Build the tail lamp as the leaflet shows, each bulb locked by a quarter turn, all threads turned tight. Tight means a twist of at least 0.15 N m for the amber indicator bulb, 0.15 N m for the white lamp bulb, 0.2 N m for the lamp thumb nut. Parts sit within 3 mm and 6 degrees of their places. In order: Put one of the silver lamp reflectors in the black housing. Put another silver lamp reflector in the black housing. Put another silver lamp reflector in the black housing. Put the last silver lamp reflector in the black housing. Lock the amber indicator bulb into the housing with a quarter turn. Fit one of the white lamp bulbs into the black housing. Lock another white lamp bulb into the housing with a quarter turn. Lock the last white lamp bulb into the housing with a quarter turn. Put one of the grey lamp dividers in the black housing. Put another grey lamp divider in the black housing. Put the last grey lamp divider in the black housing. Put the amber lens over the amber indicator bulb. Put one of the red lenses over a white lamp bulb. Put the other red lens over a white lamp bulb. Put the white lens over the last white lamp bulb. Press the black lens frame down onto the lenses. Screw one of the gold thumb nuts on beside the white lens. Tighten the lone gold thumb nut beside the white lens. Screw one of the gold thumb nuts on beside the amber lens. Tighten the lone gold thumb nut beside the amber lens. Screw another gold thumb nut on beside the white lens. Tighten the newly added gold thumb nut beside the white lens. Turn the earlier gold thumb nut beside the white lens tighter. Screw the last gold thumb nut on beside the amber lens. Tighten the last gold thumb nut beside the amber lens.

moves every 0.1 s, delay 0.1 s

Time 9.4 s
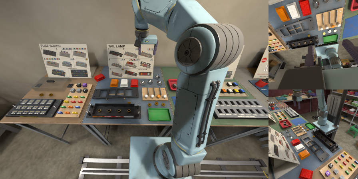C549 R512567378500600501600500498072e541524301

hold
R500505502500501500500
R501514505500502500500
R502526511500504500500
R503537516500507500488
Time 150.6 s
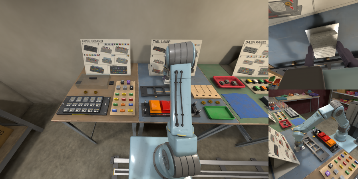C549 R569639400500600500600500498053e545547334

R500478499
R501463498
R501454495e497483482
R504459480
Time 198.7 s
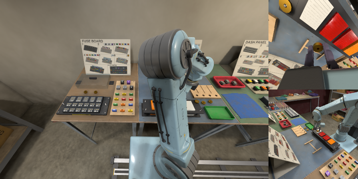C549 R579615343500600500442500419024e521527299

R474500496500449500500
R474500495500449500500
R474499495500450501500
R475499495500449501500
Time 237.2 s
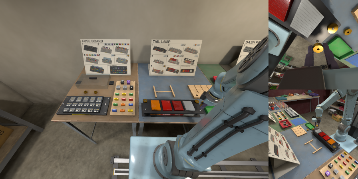C549 R601619319500600500563500578025e556517275

R503503497500484500500
R504503497500483500500
R504504497500483500500
R503505496500483500500
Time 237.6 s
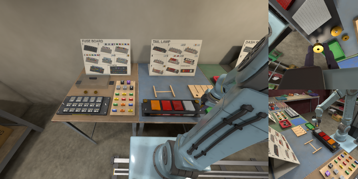C549 R603621318500600500542500591025e557517276

R503506496500484500500
R502508498501490500500
R501510500
R500510500
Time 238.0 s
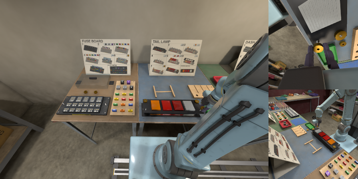C549 R604624317500600500521500598025e558517278

R500509500500503500500
R498506500499520500500
R497502501499539500500
R497501502499548500500
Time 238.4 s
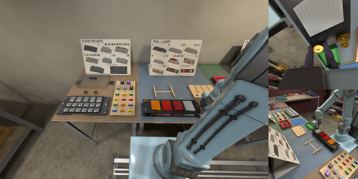C549 R604627317500600500533500594025e559518281

R497501503499551500500e493501508
R498501504499552500500
R499501504499553500500
R500501505499554500500
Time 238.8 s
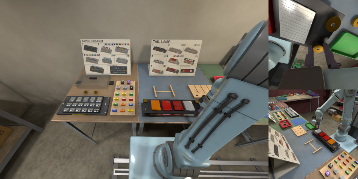C549 R602627318500600501588500547025e556518283

R501501505499555501500
R502501505499557501500e490505518
R503501505499557500500e488506521
R505502504499558500500e488507523
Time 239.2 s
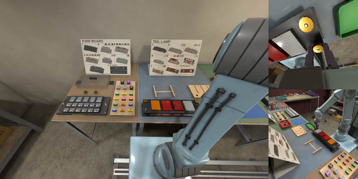C549 R602627321500600501595500468025e553519288

R506502503500559500500e487508526
R506502502500560500500e484511529
R507502501499560500500e483514533
R507502500499559500500e483517535
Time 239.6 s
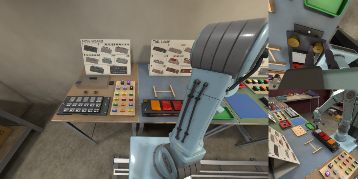C549 R604627322500600501536501407025e547523298

R507502498500558500500e482520537
R507502497500559500500
R506502496499559500500
R505502495499560500500
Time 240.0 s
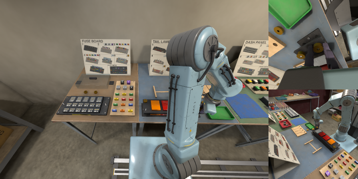C549 R607627322500600500451500413025e539531313

R504502494500559500500
R503502494500559500500
R501502494500558500500e491539538
R500502494499559500500
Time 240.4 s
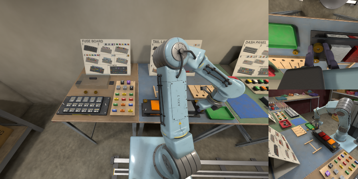C549 R608627320500600500401500483025e533544329

R499502495499558500500
R498501495500555500500
R499501497500535499500
R501501499500513499500
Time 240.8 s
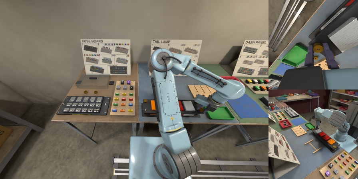C549 R607627317499600500422500563025e531560343

R501501500500503500500
hold
R502502500500499500510
R503502500500495500500
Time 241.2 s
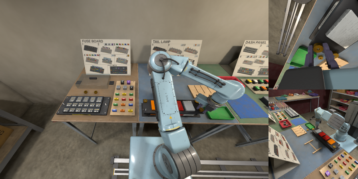C549 R607627317500600500430500572025e531562344

R504501501500488500500
R504499503500471499500
R505499504500454499500
R503500506500447500500
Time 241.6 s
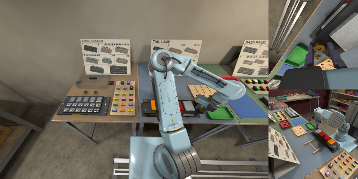C549 R608628317500600500416500554035e532558342

R501500508500446500500
R499499508500446500500
R498499507500446500500
R496499506500446500500
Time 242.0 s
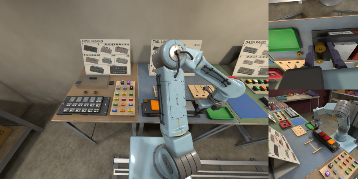C549 R609628320500600500403500476035e535543329

R495500506500446500500e510474467
R494500505501446500500e511477467
R493500504501446500500e513478466
R492499501500447500500
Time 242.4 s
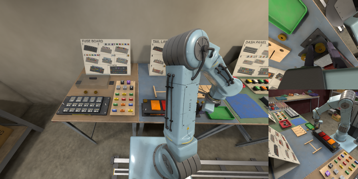C549 R607628323500600500453500412035e539531314

R492499500500447500500
R492500498500447500500
R493500497500446500500
R494500496500447500500
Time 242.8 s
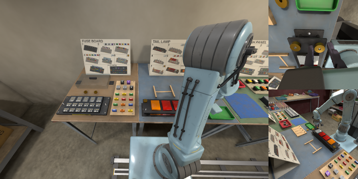C549 R604627323500600500532500405035e546523299

R494500495501446500500
R495499493501446500500e509494480
R497499493500446500500
R499500493500446500500
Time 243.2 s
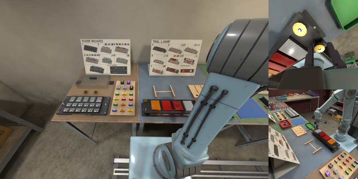C549 R601627321500600501591501459035e552520289

R501500492501449500500
R502500494501461500500
R503500498500477500479
R503500501500494500500
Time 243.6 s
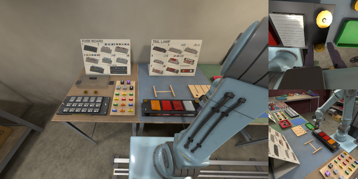C549 R601627318499600500595500530035e555518284

R501500502500509500500
R500500503500529500500
R500500505500545500500
R501500505499553500500e491503515
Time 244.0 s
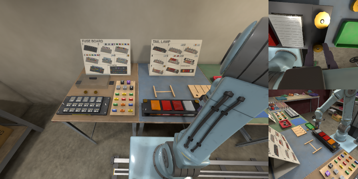C549 R602627319500600500599500517024e555519285

R502500506499557500500e488505519
R503500505499559500500e487506520
R505500505500559500500e486507523
R506501504499559500500
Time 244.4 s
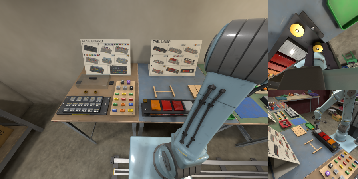C549 R602627321500600500579500438023e551520291

R507501503499559500500
R507501501500558500500
R507501500499558500500e480519536
R507501498499558500500e480523540
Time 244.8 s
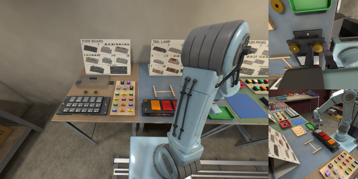C549 R605627322500600501501501400023e544525303

R507501497499559500500e482526541
R506501496499558500500e484529541
R505501495499558500500e486532540
R504501494499558500500e488535539
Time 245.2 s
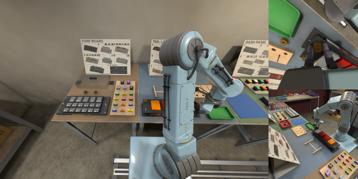C549 R607627321500600500423500436023e536536320

R503501494499558500500
R502501493499559500500
R500501494499558500500
R499501494499558500500
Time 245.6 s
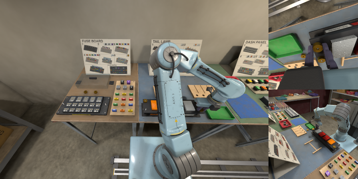C549 R608627319500600500402500519023e532551335

R498501495499559500500
R497501496499560500500
R496501497500559500500
R496501498500559500500
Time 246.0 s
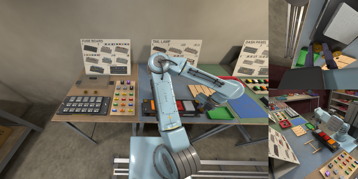C549 R606627317499600500452500588023e531568347

R496501500499557500500
R497501500499539500500
R500501500500516499500
R501501500
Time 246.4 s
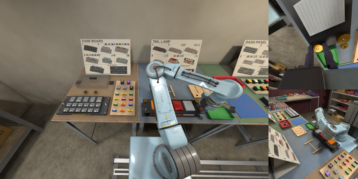C549 R604627316499600500526500597023e532583355

hold
R501501500500500500512
R501501499500496500500
R502501498500490500500
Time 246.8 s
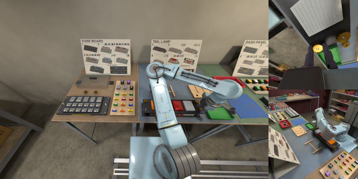C549 R604627317499600500529500596023e532583355

R503500497500474500500
R506500497500456499500
R507500499500447499500
R507500502500445500500
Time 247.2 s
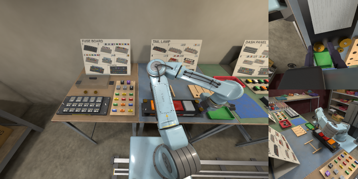C549 R605628316500600500491500600035e532576352

R506499504500445500500
R506499505500446500500
R504500506500445500500
R503500507501446500500e503467475
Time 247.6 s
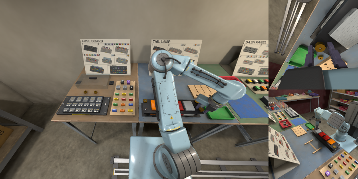C549 R608628317500600499420500560035e532559342

R501499508501446500500
R500499508500445499500
R498500507500446499500
R497500507500446500500
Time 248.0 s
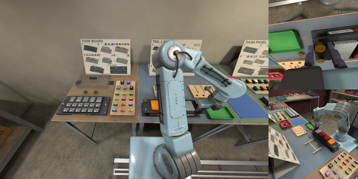C549 R609627320500600500402500482035e534545330

R496499506500446500500
R494499505500445500500
R492500504500445500500
R492500502500446500500
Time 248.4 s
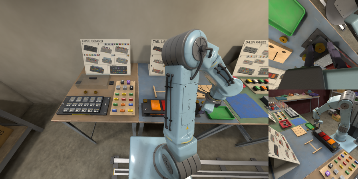C549 R607627323500600500447500415035e539532315

R492500500500447500500e514483469
R492500499500446500500e514486471
R493500498500446500500e515487472
R494499496501446500500e515489474
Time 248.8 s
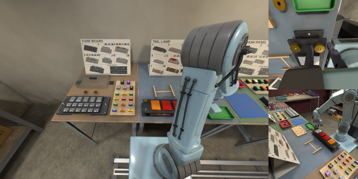C549 R604628323500600500527500404035e546524300

R494500495500446500500
R495500493500446500500
R497500493500446500500
R498499492501447500500
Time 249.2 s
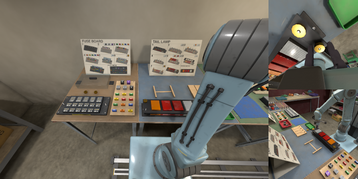C549 R601628321500600500589500455035e552520290

R500500495501459500500
R503500496500474500479
R503500499500491500500
R502500501500506500500
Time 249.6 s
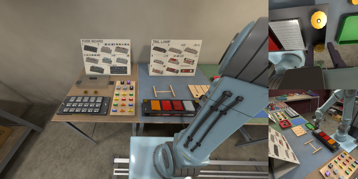C549 R601628319500600500599500515035e555519285

R501500503500526500500
R502500505500545500500e492503513
R503500506499555500500e489505518
R504500506499558500500e488506520
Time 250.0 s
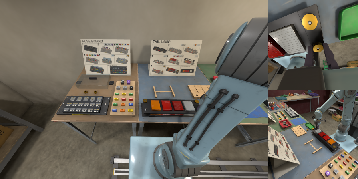C549 R602628320500600501598500481025e554519287

R505500505500560500500e487507522
R506500504500560500500e485509526
R507501502499559500500
R508501501499560500500
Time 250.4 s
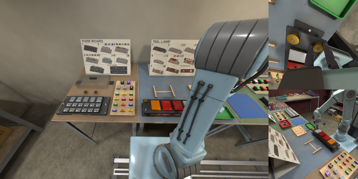C549 R603628322500600501548501413025e548522296

R508501499499560499500
R508501498499560499500e479522539
R507501496499560500500e480527542
R507501495499560500500e483530542
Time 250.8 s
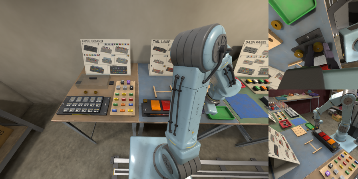C549 R606628322500600500462500407025e540529310

R505501494499560500500e485532541
R504501493499560500500e488535540
R503501493499559500500
R501501493499560500500
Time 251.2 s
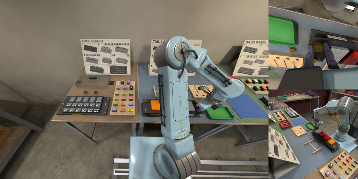C549 R607628320500600500404500471025e534542327

R500501493499560500500
R499500494499560500500
R497500495499559500500
R496500496500559499500
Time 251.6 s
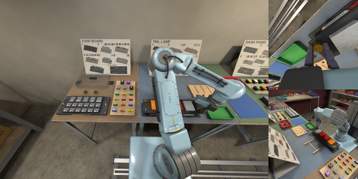C549 R607627318499600500417500556025e531558341

R495501497500560499500
R495501499499559500500
R495501500499559500500
R495501502500558500500
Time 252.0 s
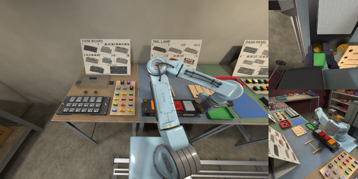C549 R605628316499600500491500600025e532576352

R497501502500542499500
R500501502499518499500
hold
hold
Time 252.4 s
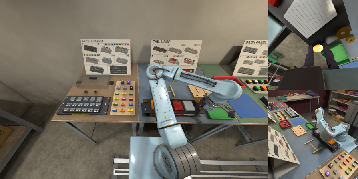C549 R603628317499600500548500588025e533587356

R501501500500495500510
R502501498500487500500
R504500497500469499500
R505500497500452499500
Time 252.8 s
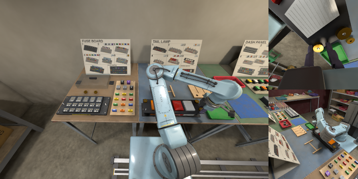C549 R603628316499600500541500591035e533586356

R507499498500445500500
R508499501500444500500
R507500503501444499500
R506500505500444499500
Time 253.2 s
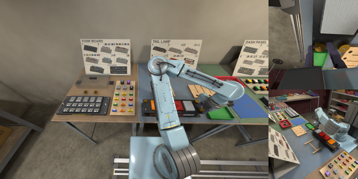C549 R606628316499600500465500594035e532570349

R505499506500443500500
R504499507500443500500
R503500507500444500500e504466473
R501500508500444500500e505468472
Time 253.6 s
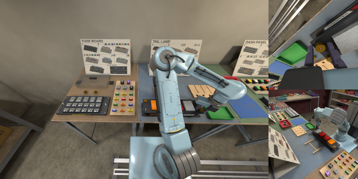C549 R609628318500600500406500535035e533553338

R499499508501444500500e506467469
R497499508501443500500
R495500507500444500500
R494500505500445500500
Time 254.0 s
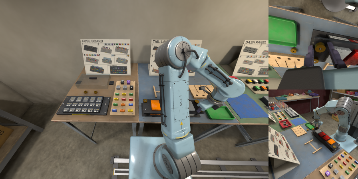C549 R609628321500600500413500451035e536539324

R493500504500444500500
R493500503500444499500
R492499501500445500500
R492499499500444500500
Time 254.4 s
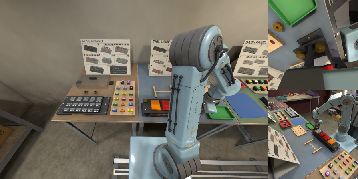C549 R606628324500600500480500402035e542528308

R492500498501444500500e514487471
R492500496501444500500
R494500495500445500500
R495500493500445500500
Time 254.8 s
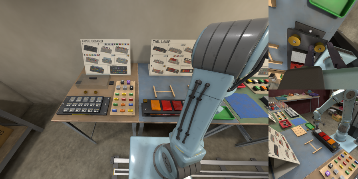C549 R602628323500600501561501421035e549521295

R496500493500443500500
R498499492500447500500
R501500495500460500500
R503500497501477500479
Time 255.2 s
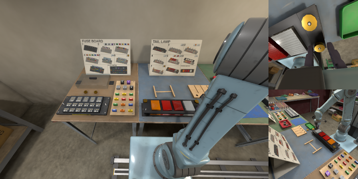C549 R601628320500600500600500493035e554519286

R503500499501494500500
R502500500500509500500
R501500503499530500500e494502511
R502500505499548500500
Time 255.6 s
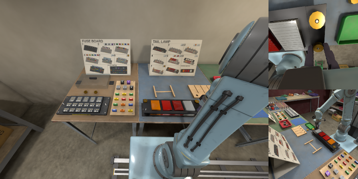C549 R602628319500600500600500507025e555519285

R503500506500556500500
R504500505500559500500
R506501504499559500500e485509525
R507501503499560500500e482511530
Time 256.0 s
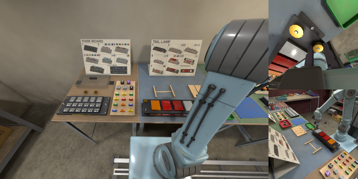C549 R602628321500600501576501435025e551520291

R508501502499560500500e482513532
R508501500500559500500e482515534
R508501499499559499500
R508501497499559499500
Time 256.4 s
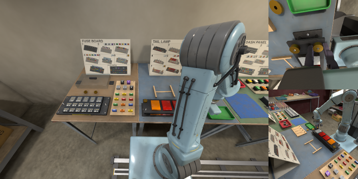C549 R605628322499600501497501400025e544526304

R507501496499559499500
R506501495500560500500
R504501495500559500500
R503501495500559500500e488536539
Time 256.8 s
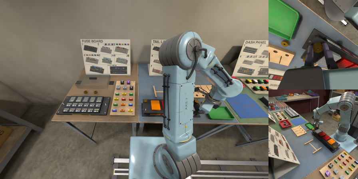C549 R607628321500600500420500440023e536536321

R502501494499560500500e490540539
R501501494499560500500e493541537
R500501495500559500500
R499501495500559500500
